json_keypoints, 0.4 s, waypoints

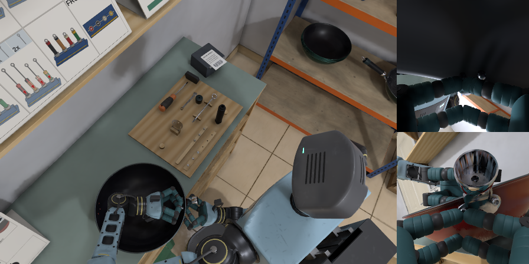R 263 197 62, 58 75 31, 81 -49 -31, 0, tips 19 -7 109, 19 8 109, -19 6 110, -19 -7 114. L 268 179 98, -51 -84 -21, 84 -43 -33, 0, tips 19 6 108, 19 -7 110, -19 -4 108, -19 5 108. Base. Camera 105 348 1090, 32 -34 -88, -60 -80 9
{"right": {"points": [193.2, 106.3, 24.8, 254.7, 201.5, 65.5, 270.9, 191.6, 59.2], "thumb": [18.6, -7.0, 109.1], "index": [18.6, 8.2, 108.9], "middle": [-18.6, 5.9, 110.3], "ring": [-18.6, -6.7, 113.6]}, "left": {"points": [329.1, 279.3, 122.6, 276.5, 174.6, 94.5, 259.7, 183.2, 101.0], "thumb": [18.6, 6.3, 108.5], "index": [18.6, -7.0, 109.7], "middle": [-18.6, -4.2, 107.8], "ring": [-18.6, 4.6, 107.8]}, "base": [0.0, 0.0, 0.000]}

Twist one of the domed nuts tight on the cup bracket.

{"right": {"points": [193.9, 106.5, 25.2, 255.4, 201.7, 65.8, 271.6, 191.9, 59.5], "thumb": [18.6, -3.7, 106.6], "index": [18.6, 2.2, 104.8], "middle": [-18.6, 3.8, 109.0], "ring": [-18.6, -4.4, 112.5]}, "left": {"points": [328.7, 279.0, 121.4, 271.5, 175.7, 97.6, 254.5, 186.5, 100.0], "thumb": [18.6, -10.7, 92.5], "index": [18.6, 17.0, 75.7], "middle": [-18.6, 17.8, 80.9], "ring": [-18.6, -17.4, 80.8]}, "base": [0.0, -0.1, 0.000]}
